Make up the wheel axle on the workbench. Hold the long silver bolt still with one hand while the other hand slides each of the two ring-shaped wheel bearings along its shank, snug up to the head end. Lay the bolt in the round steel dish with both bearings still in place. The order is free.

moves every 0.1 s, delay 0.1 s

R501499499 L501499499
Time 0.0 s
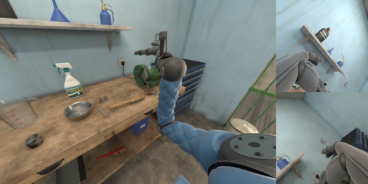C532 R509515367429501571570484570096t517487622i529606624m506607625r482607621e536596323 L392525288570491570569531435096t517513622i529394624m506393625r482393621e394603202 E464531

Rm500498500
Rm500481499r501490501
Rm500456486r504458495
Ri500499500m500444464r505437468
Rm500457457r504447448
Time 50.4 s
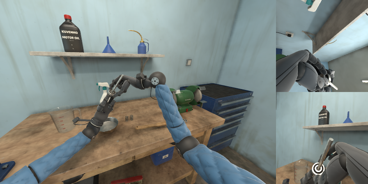C520 R469539359425566495453452574020t517520624i525568625m506544568r487542560e551585317 L463546358548414482478509403007t517465623i524443624m506440624r486457557e413583270 E480519

hold
hold
Rt501502500i500497499
Rt500499500i500499500
Ri500501500
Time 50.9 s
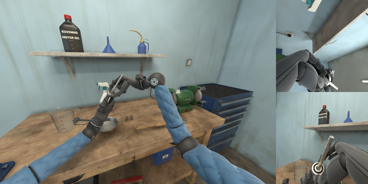C520 R469540359425566495453452574019t518520623i525568625m506544568r487542560e550585317 L463546358548414482478509403007t517465623i524443624m506440624r486457557e413583270 E480519

Rt500499500i500502500
Rt500498500i500503500
Rt500497500i500503500
Rt500492500i501510500m500500503r500499502
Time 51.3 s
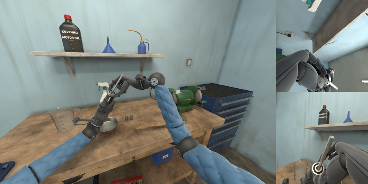C520 R469540359425566495453452574022t517518624i526570625m506544568r487542560e550585317 L463546358548414482478509403007t517465623i524443624m506440624r486457557e413583270 E480519

Rt500495500i501508500m500499505r500499504
Rt500498500m500500505r500499505
Rm500500504
Rr500500503
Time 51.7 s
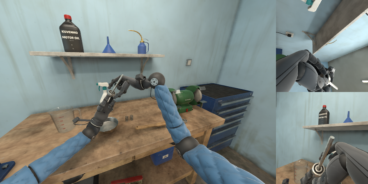C520 R469540359425566495453452574032t517513624i526579625m506544572r487540564e550585317 L463546358548414482478509403007t517465623i524443624m506440624r486457557e413583270 E480519

Rt499500500m500500502
R505499503
R513499510 Lt501479492i500508497m500512495
R523501518500501500500
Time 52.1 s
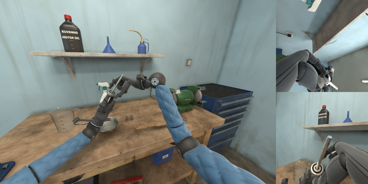C520 R470540360425566495453452574032t517513624i526579625m506544575r487540567e551585317 L463546358548414482478509403007t517465623i524443624m506440624r486457557e413583270 E480519

R533503524499503500500
R541507522497507499500
R546513515494512499500
R548517509493516499500
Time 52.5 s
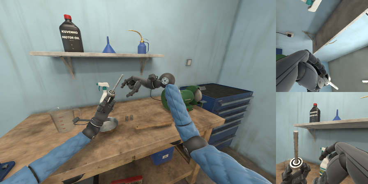C520 R486543370425566499459455579032t517513624i526579625m506544575r487540567e559585318 L463546358548414482478509403008t516465623i524443624m506439624r486457557e413583270 E480519

R548519508493518498500
R547519507492518498500 L500497498499500499500
R547519507492517498500 L500497498498500497500
R547518507492517498500 L500496498498500496500
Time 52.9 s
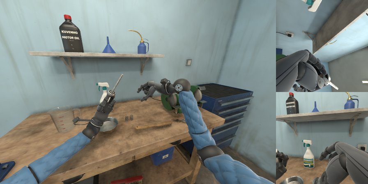C520 R507552375427568511482466592032t517513624i526579625m506544575r487540567e572592313 L463545358547413482478508403008t516465623i524443624m506439624r486457557e413583270 E480519

R547518507492517498500 L500496498498500496500
R547519507492518498500 L500496497498500496500
R547519507492518498500 L500497497498500496500
R546518507492517498500 L500497498499500497500t503480492
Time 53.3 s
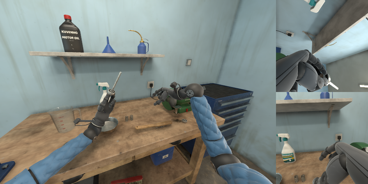C520 R529561379433571521507478597032t517513624i526579625m506544575r487540567e584596308 L463544358542410485479506402008t516465623i524443624m506439624r486457557e413585269 E480519

R546518507492517498500
R546518507492518498500
R546518507492518498500
R546518507492517497500 Lt503479492m500513494
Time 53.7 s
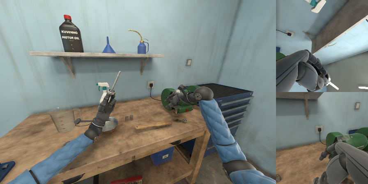C520 R550570383442576529533490594032t517513624i526579625m506544575r487540567e592598303 L463544358540409486479506402007t517465623i524443624m506439624r486457557e414586269 E480519

R546519507492517497500
R547519507492518498500
R546518508492518498500
R545518508493517498500
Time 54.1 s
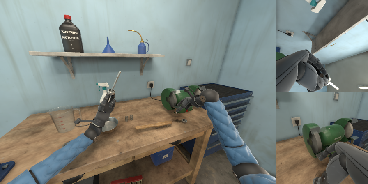C520 R572580387452581533556500583032t517513624i526579625m506544575r487540567e598597299 L463544358540409486479506402007t517465623i524443624m506439624r486457557e413586269 E480519

R544521507493517498500
R537526507494515498500
R524531506496510499500
R511532504498505499500
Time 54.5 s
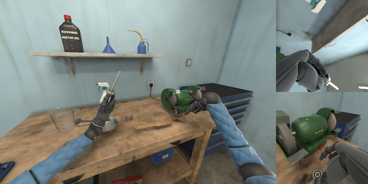C520 R590591391462586535574506567032t517513624i526579625m506544575r487540567e602597297 L463544358540409486479506402007t517465623i524443624m506439624r486457557e413586269 E480519

R503526502499502499500
R500516500
R499506499
hold
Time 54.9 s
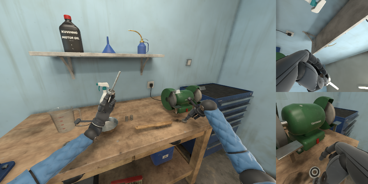C520 R592602393464587534576506565032t517513624i526579625m506544575r487540567e601601294 L463544358540409486479506402007t517465623i524443624m506439624r486457557e413586269 E480519

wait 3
R499497499
R498497499
hold
hold
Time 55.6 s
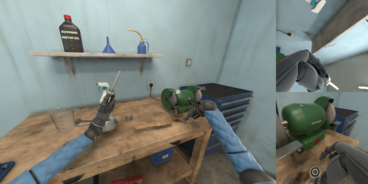C520 R591601393464587534576506565032t517513624i526579625m506544575r487540567e601601294 L463544358540409486479506402007t517465623i524443624m506439624r486457557e413586269 E480519

hold
R498503502
R497509505
R497512504
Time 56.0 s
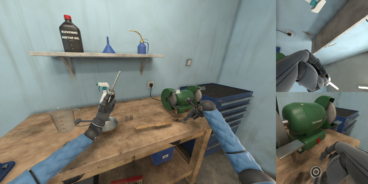C520 R591603394464587534576506565032t517513624i526579625m506544575r487540567e600601294 L463544358540409486479506402007t517465623i524443624m506439624r486457557e413586269 E480519

R498512502
R499511501
R499509500
R499504498
